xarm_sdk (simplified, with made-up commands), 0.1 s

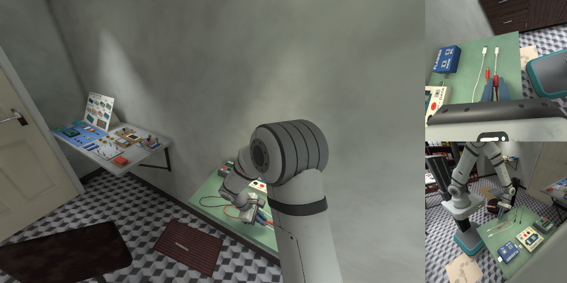R 452 95 63, 10 -66 -75, -96 14 -26, 10. Base. Camera 8 191 696, 82 23 -53, 28 -96 1
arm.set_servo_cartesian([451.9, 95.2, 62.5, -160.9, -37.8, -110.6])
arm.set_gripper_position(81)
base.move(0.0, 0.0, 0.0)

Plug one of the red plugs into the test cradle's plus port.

arm.set_servo_cartesian([466.4, 127.8, 80.1, -148.9, -27.2, -118.0])
arm.set_gripper_position(0)
base.move(0.2, 0.0, 0.0)
